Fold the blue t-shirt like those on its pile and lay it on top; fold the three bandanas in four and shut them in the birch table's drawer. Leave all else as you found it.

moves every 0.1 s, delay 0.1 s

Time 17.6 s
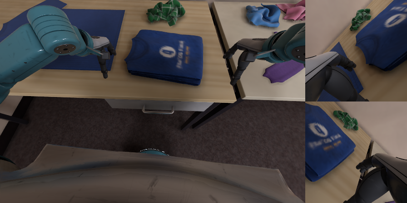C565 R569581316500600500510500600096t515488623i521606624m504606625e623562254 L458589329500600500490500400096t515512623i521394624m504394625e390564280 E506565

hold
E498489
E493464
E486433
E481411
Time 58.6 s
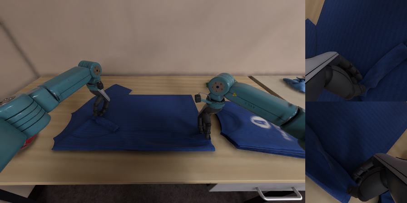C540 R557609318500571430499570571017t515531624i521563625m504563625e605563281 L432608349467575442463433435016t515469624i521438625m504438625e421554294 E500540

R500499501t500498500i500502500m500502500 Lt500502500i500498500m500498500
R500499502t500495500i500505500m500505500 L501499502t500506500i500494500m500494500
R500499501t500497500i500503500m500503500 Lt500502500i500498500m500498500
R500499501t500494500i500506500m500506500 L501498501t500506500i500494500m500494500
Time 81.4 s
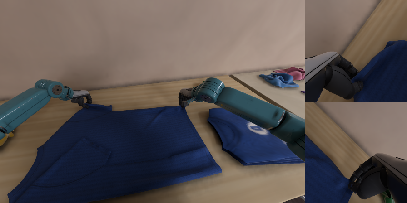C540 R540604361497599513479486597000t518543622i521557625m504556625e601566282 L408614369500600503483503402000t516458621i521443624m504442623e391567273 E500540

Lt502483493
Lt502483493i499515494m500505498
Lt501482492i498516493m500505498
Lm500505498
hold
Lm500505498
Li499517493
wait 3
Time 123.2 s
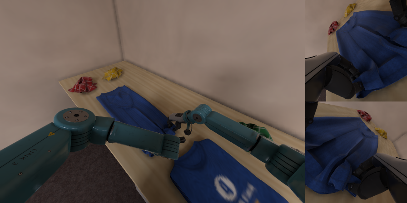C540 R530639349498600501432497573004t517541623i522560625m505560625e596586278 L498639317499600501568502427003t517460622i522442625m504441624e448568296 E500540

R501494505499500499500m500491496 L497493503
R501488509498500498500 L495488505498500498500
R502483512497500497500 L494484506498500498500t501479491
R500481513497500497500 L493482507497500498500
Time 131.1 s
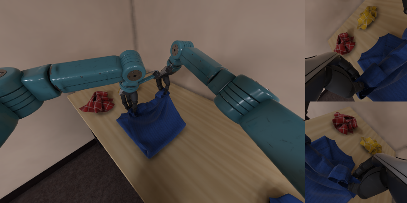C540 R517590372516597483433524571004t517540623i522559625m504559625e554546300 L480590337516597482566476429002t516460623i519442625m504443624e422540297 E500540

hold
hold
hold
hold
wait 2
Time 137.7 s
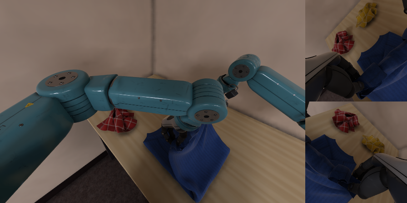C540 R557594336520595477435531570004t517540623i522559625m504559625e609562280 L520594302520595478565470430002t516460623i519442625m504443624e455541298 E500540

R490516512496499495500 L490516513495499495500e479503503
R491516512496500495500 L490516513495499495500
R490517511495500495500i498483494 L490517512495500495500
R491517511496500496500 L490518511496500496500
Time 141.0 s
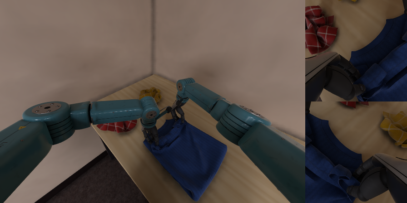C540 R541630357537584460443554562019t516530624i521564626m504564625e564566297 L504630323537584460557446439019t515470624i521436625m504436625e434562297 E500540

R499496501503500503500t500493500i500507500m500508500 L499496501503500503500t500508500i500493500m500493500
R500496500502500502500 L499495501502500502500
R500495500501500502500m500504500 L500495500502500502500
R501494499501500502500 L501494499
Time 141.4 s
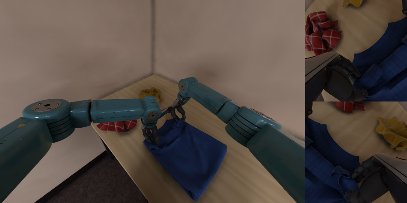C540 R540628357534587464441549564034t515522624i521572626m504572626e569567296 L503628324534587464559451437035t515478624i521428625m504428625e435560298 E500540

R501494499 L501494499501500501500
R501495499501500501500 L501494499501500501500
R500494500501500501500 L501495499501500501500
R500495499501500501500 L501495499501500501500
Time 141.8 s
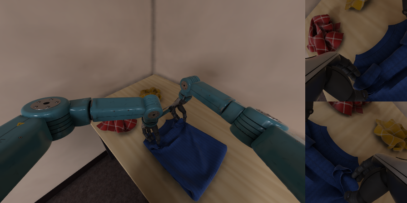C540 R540626357532588466440547564036t515522624i521572626m504573626e572567296 L503626323532588466560453436036t515479624i521428625m504428625e435559298 E500540

R501494499502500501500 L501495500501500501500
R501495499 L501494500501500501500
R501495499501500501500 L501494499501500501500
R500496500 L501496499501500501500
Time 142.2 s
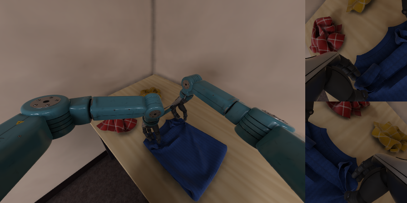C540 R541624357531589467439545565036t515522624i521572626m504573626e575567295 L504623323531589467561455435036t515479624i521428625m504428625e436558298 E500540

R500497500500500501500 L501497500501500501500
R500498500
hold
hold
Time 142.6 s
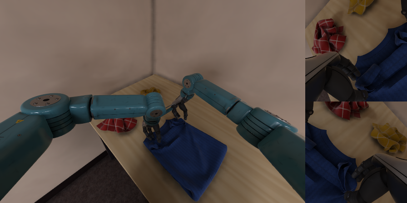C540 R541622357530590468439544565036t515522624i521572626m504573626e576567295 L504622323530590468561456435036t515479624i521428625m504428625e436557298 E500540

hold
R501500497501500500500 L502501498
R503501495 L505501496
R505502492 L509501494501500501500
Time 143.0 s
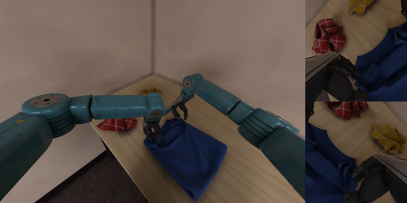C540 R541623356530590469439544566036t515522624i521572626m504573626e578568294 L505623322530590468561456434036t515479624i521428625m504428625e437557298 E500540

R506502490500500501500 L511501493
R507501489 L512502492
R507501489501500501500 L512502492
R506502488 L513501492501500501500
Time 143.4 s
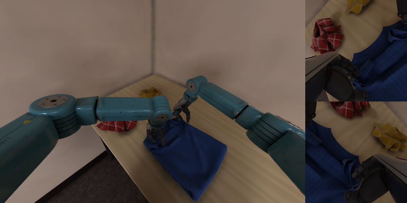C540 R544623351529591470438542566036t515522624i521572626m504573626e585570291 L510623319529590469562457434036t515479624i521428625m504428625e441558298 E500540

R507502488501500501500 L513501492
R507501488 L512502492501500501500
R507502489500500501500 L512502492
R506504490 L511504492e510500499
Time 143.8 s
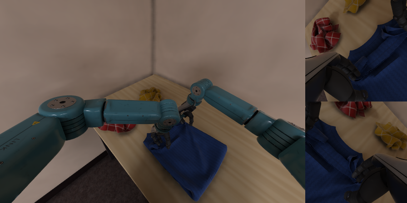C540 R547624346528591470438541567036t515522624i521572626m504573626e591572288 L516624315528591470562459434036t515479624i521428625m504428625e447559298 E500540

R507508491 L509507492e509501499
R507509492 L507509492
R507511493 L506511493
R503512496 L503512496
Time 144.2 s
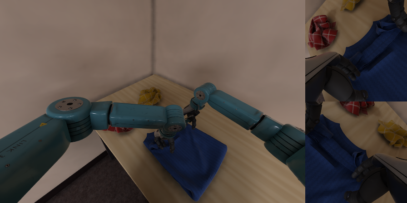C540 R550628343528591470438541567036t515522624i521572626m504573626e595574285 L518628313528591470562459434036t515479624i521428625m504428625e450560297 E500540

R500512500 L500512500
R496510504 L496510504
R493507507 L493506507
R491503510 L491503509
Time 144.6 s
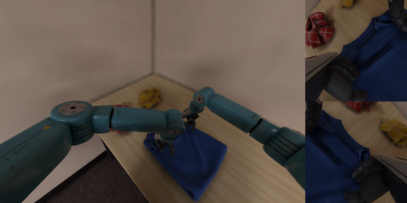C540 R548632344528591470438541567036t515522624i521572626m504572625e592576286 L517632314528591470562459434036t515479624i521428625m504428625e449563297 E500540

R490500511 L490501511
R489500511 L490500511
R490500511 L490500511
R490500511 L490500511
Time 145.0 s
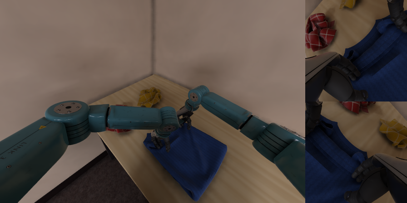C540 R544632349528591470438541567035t515522624i521572626m504572625e586575289 L512632319528591470562459434036t515479624i521428625m504428625e446562297 E500540

R490500511 L490500511
R490500511 L490500511
R490500511 L490500511
R490501511 L490501511
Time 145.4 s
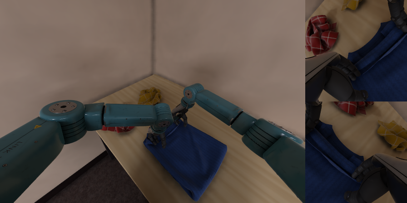C540 R539632354528591470438541566035t515522624i521572626m504572625e579574292 L508632323528591470562459434036t515479624i521428625m504428625e443562298 E500540

R490502510 L490501511
R490502510 L490502511
R491501510 L490502511
R491501511 L490502511
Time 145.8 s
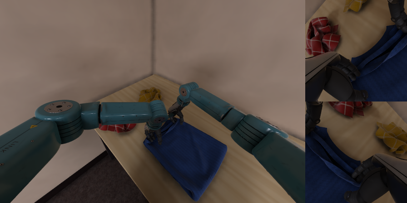C540 R536633357528591470438541566035t515522624i521572626m504572625e571572294 L504633327528591470562459434036t515479624i521428625m504428625e441562298 E500540

R490501511 L490501511e495496501
R490500511 L490500510
R491499510 L491498510
R493494509 L493495508
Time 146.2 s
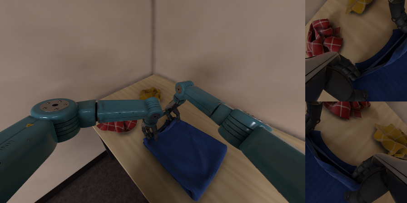C540 R532633362528591470438541567035t515522624i521572626m504572625e560568296 L500632332528591470562459434036t515479624i521428625m504428625e438561298 E500540

R494491506 L495491507
R496488504 L496488504
R498487502 L498487502
R500488502 L499488501
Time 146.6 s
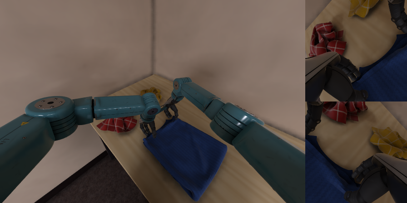C540 R530628364528591470438541567035t515522624i521572626m504572625e556564297 L499628334528591470562459433036t515479624i521428625m504428625e437559298 E500540

R500492501 L499491501
R499496501
hold
hold
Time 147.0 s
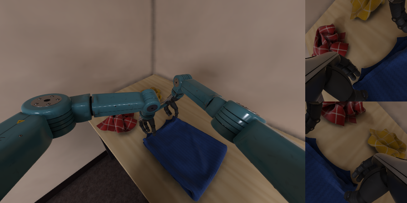C540 R530626364528591470438541567035t515522624i521572626m504572625e556563298 L498626334528591470562459434036t515479624i521428625m504428625e436557298 E500540

hold
R502500499501500501500t500498500i500501500m500501500 L501500499501500501500t500501500i500499500m500499500
R503500498502500502500i500502500m500502500 L502500497502500502500t500503500i500497500m500497500
R504501497503500503500t500496500i500504500m500504500 L503500495503500503500t500504500i500496500m500496500
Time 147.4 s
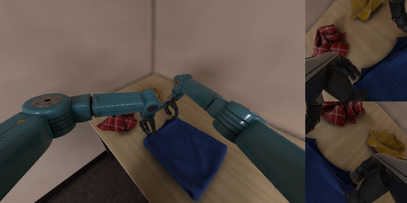C540 R531626364527592472437539567037t515521624i521573626m504573625e560565297 L499626334527592471563461433038t515480624i521427625m504427625e437557298 E500540

R505501496504500504500t500498500i500502500m500502500 L502500494504500504500
R505501495504500504500t500495500i500504500m500504500 L502500494505500504500t500504500i500496500m500496500
R506501495504500505500t500498500i500501500m500501500 L503501494505500504500
R506501496504500505500t500494500i500505500m500505500 L503501494505500504500t500505500i500495500m500495500
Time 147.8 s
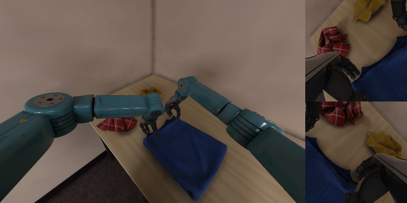C540 R532626362522595477435531569045t515517624i521577626m504577626e572570295 L499626331522595478565469431047t515484624i521422625m504422625e439557299 E500540

R506501496505500504500t500498500i500502500m500501500 L503501494504500504500t501502500i500498500m500498500
R505500496505500504500t500494500i500506500m500506500 L503500494504500504500t501505500i500495500m500495500
R506501495504500504500t500499500i500501500m500501500 L503501493504500505500t500502500i500498500m500498500
R506502495504500504500t500494500i500506500m500506500 L504502494504500505500t500505500i500495500m500495500
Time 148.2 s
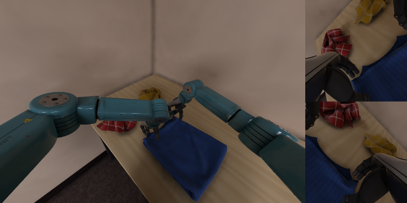C540 R535627361515598484433522571054t515512624i521581626m504581626e580574291 L501627329515598484567478429056t515488624i521418625m504417625e442557299 E500540

R506503495504500504500t500498500i500502500m500502500e519506491 L504503494504500504500t500502500i500498500m500499500
R505503496504500505500t500494500i500505500m500506500 L503503495505500504500t500505500i500496500m500496500
R505504496504500505500t500498500i500502500m500502500 L503503495505500504500t500502500i500499500m500498500e510498500
R505503496504500504500t500495500i500505500m500505500 L504504495504500504500t500505500i500496500m500496500
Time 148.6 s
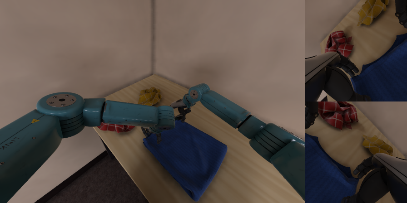C540 R536628359509599490432514572063t515508624i521586626m504586626e588577287 L502627327510599490568486428063t515492624i521414625m504414625e446556299 E500540

R506504496504500504500t500497500i500503500m500503500 L504504494504500504500t500502500i500498500m500498500
R506504496505500504500t500496500i500504500m500504500 L503503495504500504500t500504500i500496500m500496500
R505504496504500504500t500497500 L503503495504500504500t500502500i500498500m500498500e509507498
R504502497503500504500i500503500m500502500 L503503496504500504500t500503500i500497500m500497500e507510497
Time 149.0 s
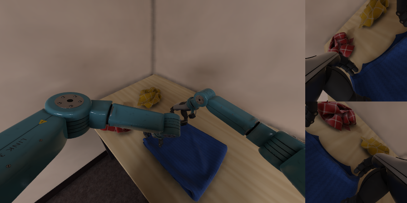C540 R539629358504600496432505573071t515504625i521590626m504590626e593580283 L503629325504600496568494427070t515496624i521411625m504411625e450558298 E500540

R503502497503500503500 L502503497e505509497
L501501498501500501500e503504499
Le501502500
L500500500
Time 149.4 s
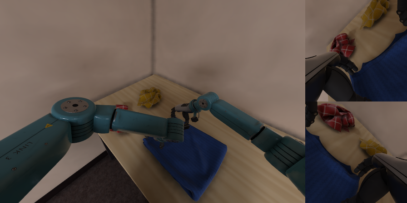C540 R539630357501600499432502573073t515503625i521591626m504591626e595581281 L503630324502600498568498427073t515497624i521409625m504409625e451560297 E500540

hold
hold
R500502500 L500502500
R500504500 L500504501e500508498
R500506500 L500506501e499512497
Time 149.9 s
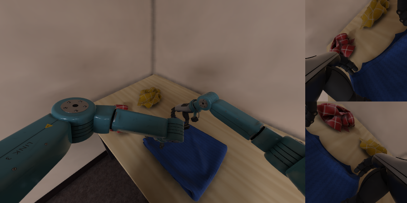C540 R539630357501600499432502573073t515503625i521592626m504591626e595581281 L504630324502600499568498427073t515497624i521409625m504409625e451561297 E500540

R500507500 L499507500e499512497
R499508499 L499508500e499511497
R499508499 L500508500e500511497
R499509499 L500508500e500511497
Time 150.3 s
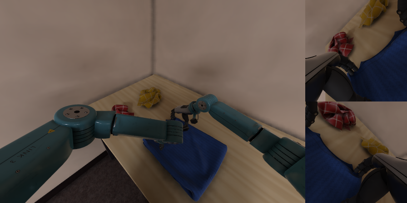C540 R539634357501600499432502573073t515503625i521592626m504591626e594582281 L503634324502600498568498427073t515497624i521409625m504409625e450566296 E500540

R499509499 L500508500e500511497
R499508500 L500508500e500510497
R500507500 L500508500e500510496
R500507500 L500507501e500509496
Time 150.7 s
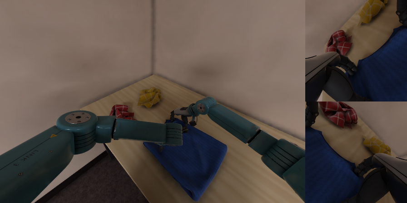C540 R539637357501600499432502573073t515503625i521592626m504591626e594584280 L503637324502600498568498427073t515497624i521409625m504409625e450571294 E500540

R500505499t501499500 L499505500e500508497
Rm501501500 L500503500e500506498
L500502500
R500502500i500500499 Lm500499500
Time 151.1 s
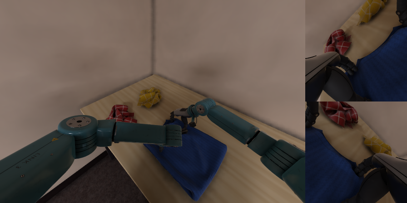C540 R539638357501600499432501573074t515502624i521592626m504591625e593584280 L503638325502600499569498427073t515497624i521409625m504409625e450573294 E500540

hold
Li500499500
hold
Rm500501500
R500503500 Lm500499501
L500503500t501501501
R500504499m500502500
Rt502500500 L500503500i500499501
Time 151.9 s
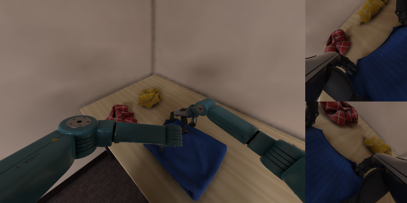C540 R539638357501600499432501573074t515502624i521592625m504591625e593584280 L503638325502600499569498427074t515498625i521409625m504409625e450573294 E500540

Lt501500500m500498500
Li500502500m501500500
Ri500500501 Lt500496500i500505500m500502500
Rt501502500i500497501m500499500 Lt500490501i500509500m500504500
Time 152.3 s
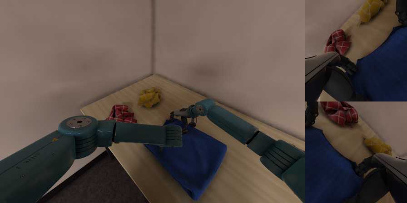C540 R539638357501600499432501573075t515502624i521592625m504591625e593584280 L503638325501600499569498427073t515497625i521410626m504410625e450573294 E500540

Rt501504500i500496500 L500503500t501481500i500514500m500507500
Rt501510500i500492500m500497500 Lt501480499i500514499m500507499
Rt501516500i500489500m500495500 Lt501486499m500506500
Rt501517500i500489500m500493500 Lt500492498i500507499m500507500
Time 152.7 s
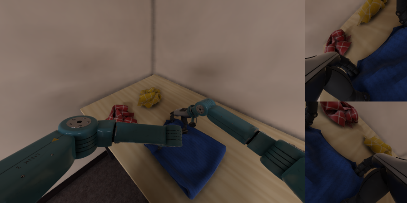C540 R539638357501600499432501573064t515508624i521585626m504589625e593584280 L503638325502600499568498427047t516481625i521423625m504417624e450573294 E500540

Rt501512500m500493500 Lt500498499i500502500m500504500
Ri500495499m500494500 Lt500506500i500495501m500499501
Rt500504499i500496499m500495500 Lt500512501i500489501m500494501
Rt500502500i500497500 Lt500512500i500489500m500493501
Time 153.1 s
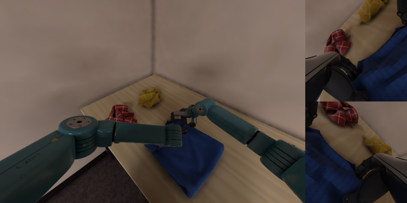C540 R539638357501600499432501573048t516516624i521577625m504581625e593584280 L503638325502600499568498427053t515486625i521419626m504417625e450573294 E500540

Rm500497500 Lt500511500i500490500
Rt500501500 Lt500509499i500492499m500495500
R501503500
Lt500501500i500498500m500500501
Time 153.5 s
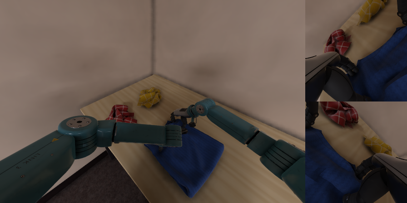C540 R539638357501600499432501573047t516515624i521576625m504579625e593584280 L503638325502600499568498427068t515495624i521412625m504412625e450573294 E500540

Rt499500500i500501500 Lt500495500i500502500m500501500
Rt500497500i500505500m500502500 Lt500488500i500507500m500504500
Rt500494500i500508500m500505500 Lt501482499i500511500m500506500
Ri500507500 Lt501483499i500511500m500506500
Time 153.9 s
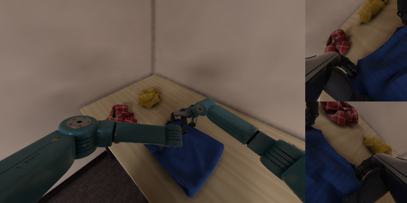C540 R539638357501600499432501573054t516513624i521582625m504582625e593584280 L503638325502600499568498427050t515483624i521419625m504416625e450573294 E500540

Rt499494500i500506500m500505501 Lt501490499m500506500
Lt500496500m500505500
Rt499495500 Lt500499500i500503500m500505500
Rt500499500i500499500m500499500
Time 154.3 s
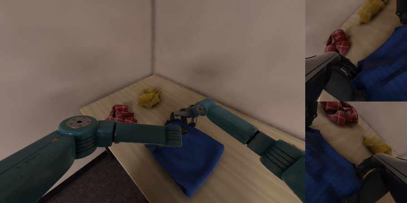C540 R539638357501600499432501573060t515509624i521585625m504584625e593584280 L503638325502600499569498427041t516479624i521424625m504422625e450573294 E500540

Rt500504500 Lt500501500i500501500m500502500
Rt500510500i500495500m500498500 Lt499506501i500497500m500498501
Rt501514499i500492500m500496500 Lt499509501i500495500m500496501
Rt501513499 Lt499509500i500494500
Rt501509499m500496500 Lt500508500i500495500m500496500
